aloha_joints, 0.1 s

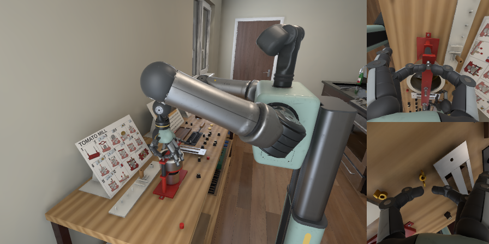R joints 98 15 -134 66 -70 20 -102, 601 -262 34, -13 -24 -96, -46 -84 28, 14, tips 0 -17 129, 23 101 131, 0 15 131, -23 101 131. L joints 117 23 -114 108 -70 19 -7, 494 93 201, 1 0 -100, 100 0 1, 9, tips 0 15 129, 23 -78 145, 0 -11 131, -23 -81 144. Torso joints 811. Base. Camera 157 804 676, 30 -88 -36, -95 -33 1
[2.048, 0.400, -1.984, 1.889, -1.229, 0.339, -0.116, 0.07, 0.000, 0.015, 0.129, 0.023, -0.078, 0.145, 0.000, -0.011, 0.131, -0.023, -0.081, 0.144, 1.707, 0.260, -2.334, 1.149, -1.229, 0.354, -1.781, 0.11, 0.000, -0.017, 0.129, 0.023, 0.101, 0.131, 0.000, 0.015, 0.131, -0.023, 0.101, 0.131, 0.811, 0.000, 0.000, 0.000]

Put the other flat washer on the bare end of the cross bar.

[2.041, 0.401, -1.987, 1.892, -1.226, 0.331, -0.115, 0.00, 0.000, 0.010, 0.126, 0.023, -0.078, 0.145, 0.000, -0.003, 0.126, -0.023, -0.081, 0.144, 1.693, 0.254, -2.339, 1.137, -1.219, 0.351, -1.789, 0.11, 0.000, -0.017, 0.129, 0.023, 0.103, 0.129, 0.000, 0.015, 0.131, -0.023, 0.102, 0.129, 0.811, 0.000, 0.000, 0.000]
